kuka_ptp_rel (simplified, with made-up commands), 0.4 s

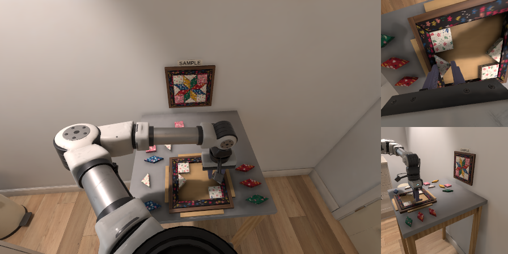R joints -44 89 101 130 98 83 -87, 576 -125 44, -1 1 -100, -1 100 1, 31. Torso joints 672. Base. Head -4 46. Camera 250 -6 645, 70 -5 -72, -8 -100 0

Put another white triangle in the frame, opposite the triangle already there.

PTP_REL {A1 -0.03, A2 -0.48, A3 1.25, A4 0.07, A5 1.69, A6 -0.68, A7 -0.63}
GRIP(26.7)
